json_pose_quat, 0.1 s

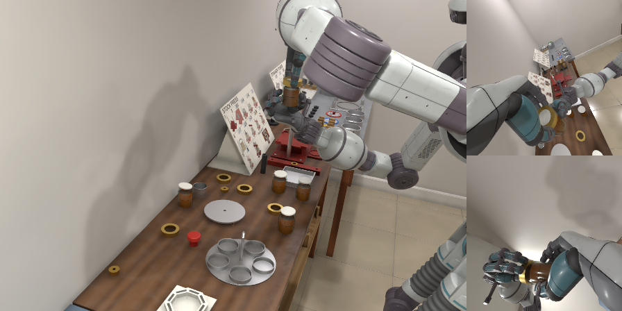R 555 -5 440, -30 65 70, 91 42 0, 48, tips 22 23 153, 33 91 154, 8 91 154. L 551 1 503, 2 1 -100, -27 96 0, 49, tips 23 -22 153, 33 -91 155, 9 -91 154. Base. Camera 307 1305 862, 27 -86 -43, -94 -33 7
{"right": {"position": [0.555, -0.005, 0.440], "rotation": [0.778, -0.208, -0.324, -0.496], "gripper": 0.048, "thumb": [0.022, 0.023, 0.153], "index": [0.033, 0.091, 0.154], "middle": [0.008, 0.091, 0.154]}, "left": {"position": [0.551, 0.001, 0.503], "rotation": [0.009, -0.138, 0.990, 0.003], "gripper": 0.049, "thumb": [0.023, -0.022, 0.153], "index": [0.033, -0.091, 0.155], "middle": [0.009, -0.091, 0.154]}, "base": [0.000, 0.000, 0.000]}

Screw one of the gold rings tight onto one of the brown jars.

{"right": {"position": [0.555, -0.006, 0.440], "rotation": [0.779, -0.206, -0.325, -0.496], "gripper": 0.033, "thumb": [0.024, 0.058, 0.144], "index": [0.031, 0.072, 0.150], "middle": [0.008, 0.073, 0.149]}, "left": {"position": [0.552, 0.000, 0.503], "rotation": [0.004, 0.049, 0.999, -0.001], "gripper": 0.034, "thumb": [0.024, -0.058, 0.144], "index": [0.031, -0.073, 0.151], "middle": [0.009, -0.075, 0.149]}}
